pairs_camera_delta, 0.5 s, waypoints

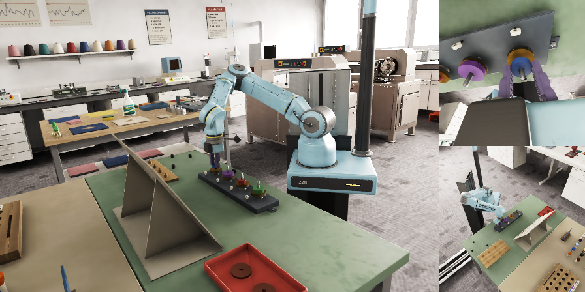R -9 70 1191, 8 95 30, -53 -21 82, 29. Base. Camera 481, -8 -95 -29

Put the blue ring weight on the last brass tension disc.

position x=+1 y=+10 z=+3 rotation rx=-0.2 ry=+0.2 rz=+0.4 grip=-10 | base forward=+0 left=+0 turn_left=+0.0
